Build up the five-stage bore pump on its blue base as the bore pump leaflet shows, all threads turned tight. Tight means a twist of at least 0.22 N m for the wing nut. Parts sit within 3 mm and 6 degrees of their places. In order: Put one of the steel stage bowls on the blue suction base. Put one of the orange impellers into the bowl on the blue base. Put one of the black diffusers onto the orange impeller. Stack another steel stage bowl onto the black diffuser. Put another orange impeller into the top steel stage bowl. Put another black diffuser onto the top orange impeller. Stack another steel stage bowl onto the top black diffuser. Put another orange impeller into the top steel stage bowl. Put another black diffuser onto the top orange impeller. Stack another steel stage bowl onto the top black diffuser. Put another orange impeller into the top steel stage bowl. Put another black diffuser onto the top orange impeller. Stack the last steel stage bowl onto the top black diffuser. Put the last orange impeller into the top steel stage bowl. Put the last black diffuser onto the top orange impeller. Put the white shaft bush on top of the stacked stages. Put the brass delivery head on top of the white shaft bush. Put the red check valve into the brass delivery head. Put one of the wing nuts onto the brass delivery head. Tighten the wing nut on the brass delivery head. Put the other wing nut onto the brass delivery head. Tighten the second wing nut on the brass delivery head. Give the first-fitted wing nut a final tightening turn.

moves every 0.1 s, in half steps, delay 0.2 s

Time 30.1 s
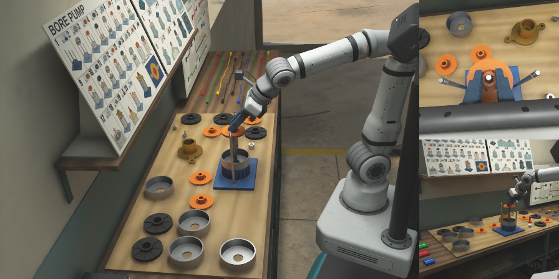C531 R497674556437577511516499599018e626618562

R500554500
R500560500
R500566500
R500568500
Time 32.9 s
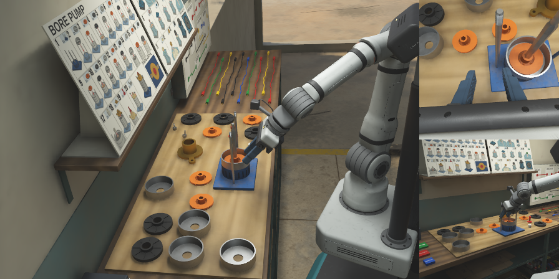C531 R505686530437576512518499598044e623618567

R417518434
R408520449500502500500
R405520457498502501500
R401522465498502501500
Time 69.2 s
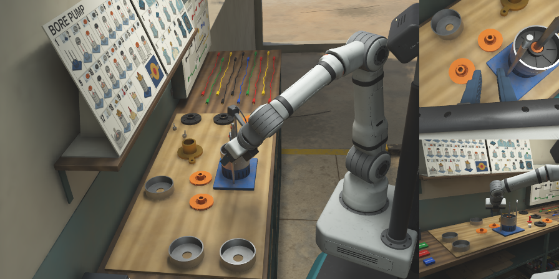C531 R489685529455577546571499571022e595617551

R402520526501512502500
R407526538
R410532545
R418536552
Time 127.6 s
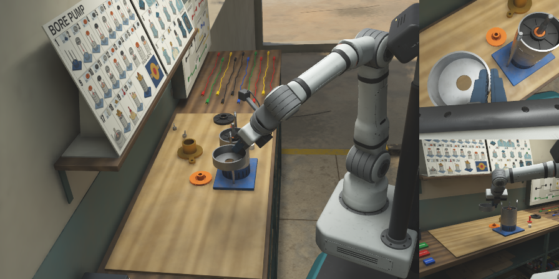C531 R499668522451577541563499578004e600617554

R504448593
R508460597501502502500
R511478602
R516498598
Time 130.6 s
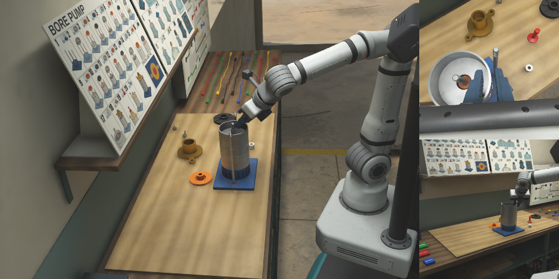C531 R504674564451577541563498577017e623617563

R480474467489492486500
R471476462486490483500
R465480461488488482500
R460486461488486482518
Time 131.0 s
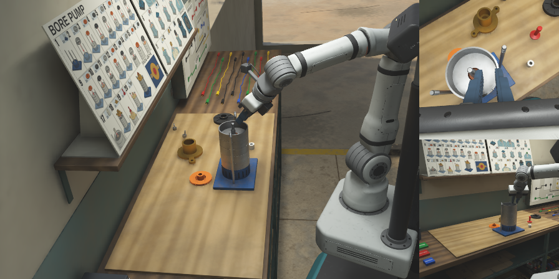C531 R505669560453580538562498579017e621617563

R458494459488486482500
R460500458488484482500
R459508456489484483500
R459514456490482485500
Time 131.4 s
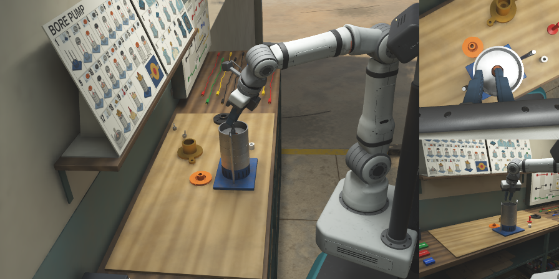C531 R496665550463590525553499585022e608616559

R462524456492482484500
R462530456492482484500
R464540460492480484500
R464548462494480484500
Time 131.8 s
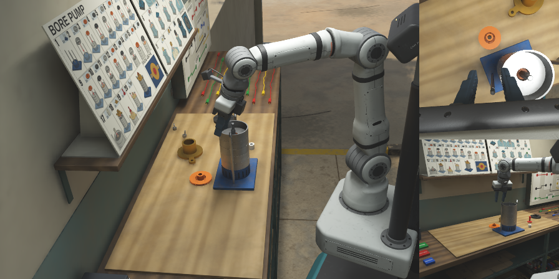C531 R488668541472595514542499591035e594617556

R465554467496480485500
R465558467496480485500
R467562475495480488500
R468566483495482488500
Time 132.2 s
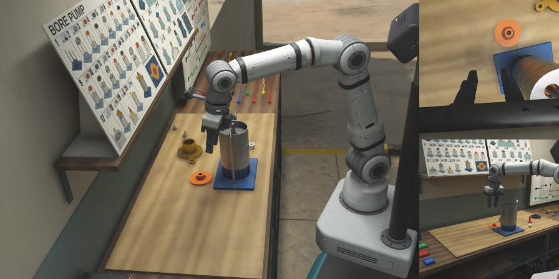C531 R480678533483598507528499596035e581620552

R472566497497486490500
R474568509498488491500
R480564527498494491500
R486558543498502491500
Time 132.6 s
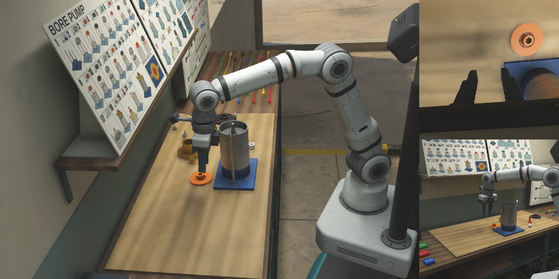C531 R473691529491600502515499599035e569624550

R490544557499508493500
R494532565501512494500
R499522571499514496500
R502516568499514496500
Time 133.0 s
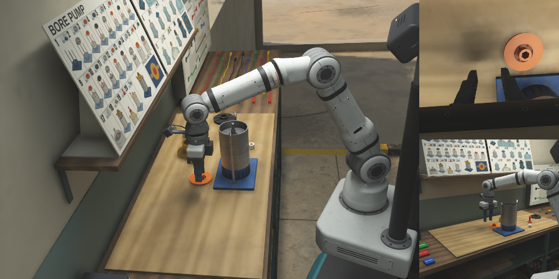C531 R470704537498600501515500599035e562627552

R499516552500512497500
R497520531
R496514514500502500500
R498504504
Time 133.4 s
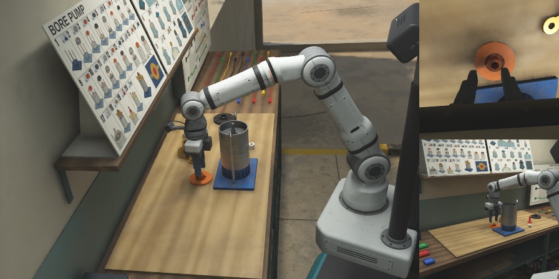C531 R470708551501600500525500597035e560628556

hold
hold
R500510500
R500522500
R498526501
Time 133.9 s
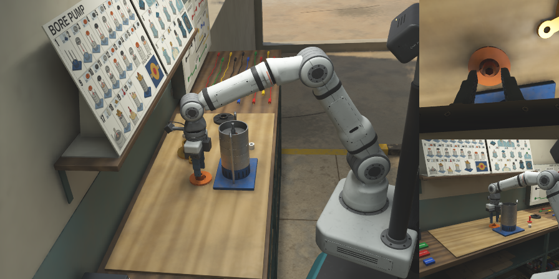C531 R469710553501600500525500597035e559628557

R498520501
R500512500
hold
hold
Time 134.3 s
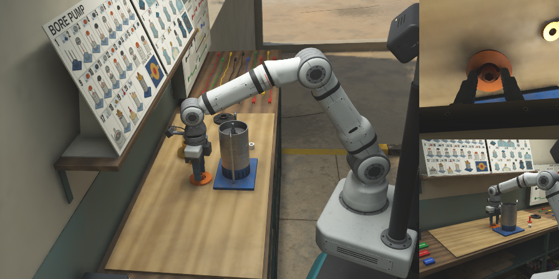C531 R469714553501600500525500597035e558629557

R500498500500500500465
hold
hold
hold
hold
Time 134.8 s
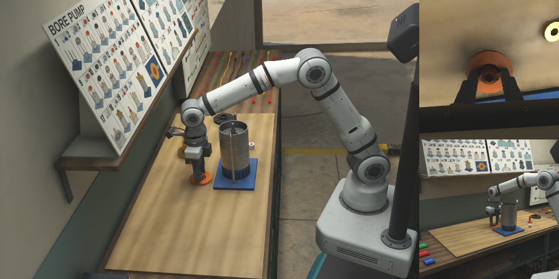C531 R469715553501600500525500597030e558629557

hold
R500498500
R500482500
R503464503
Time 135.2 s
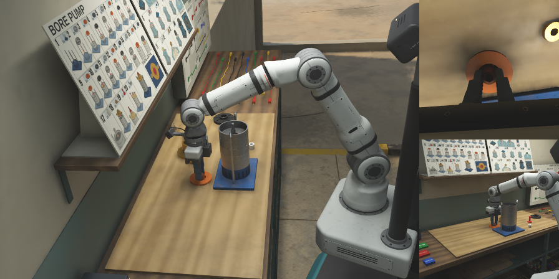C531 R469715553501600500525500597018e558629557

R512458524500506500500
R522464549500510500500
R529470564500514500500
R533472566500518500500
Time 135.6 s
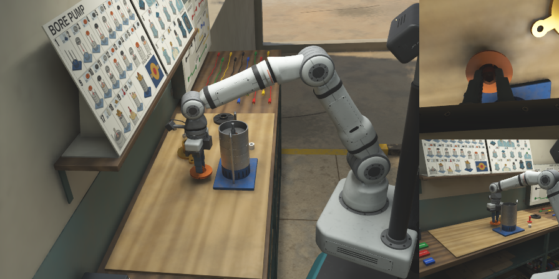C531 R471708556501600500528500596018e560628557

R533470566502520499500
R535468564502520499500
R535466562500520500500
R540462558500520500500
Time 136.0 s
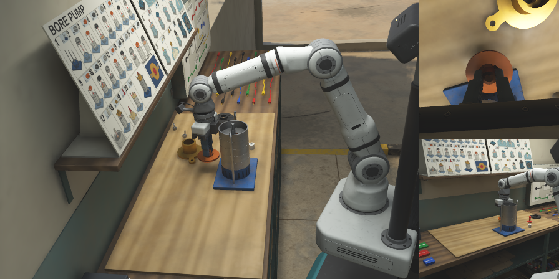C531 R477702570501600500540500592018e567625562

R543460552500516500500
R547456544502514499500
R552452535502510499500
R554450525
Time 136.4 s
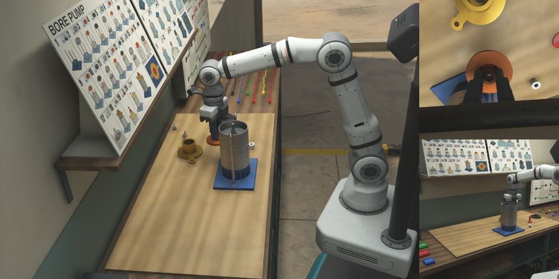C531 R486694582500600500552500586018e575622565

R556448511
R555444501500498500500
R552442488500494500500
R550442479500492500500
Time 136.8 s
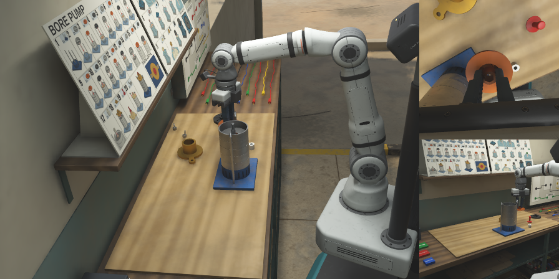C531 R497683586501600500555500584018e586619564

R547442472500490500500
R543444467499488498500
R532448466499488498500
R518456465500486500500
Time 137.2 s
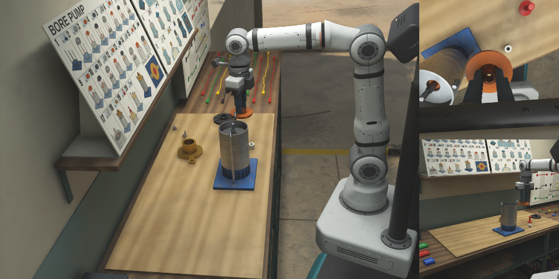C531 R508671581500600500549500587018e598617561

R497466458500484500500
R481478451500480500500
R466486443499478498500
R461488437500476500500
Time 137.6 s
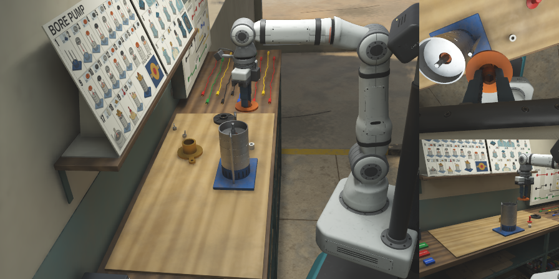C531 R510662573500600500539499592018e602616560

R457490435500474500500
R459494438500476500500
R472510456498482501500
R485524476498490501500
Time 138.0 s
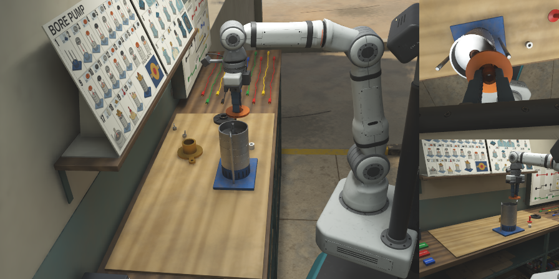C531 R502660560501600501522499598018e594617559

R494518492
hold
hold
hold
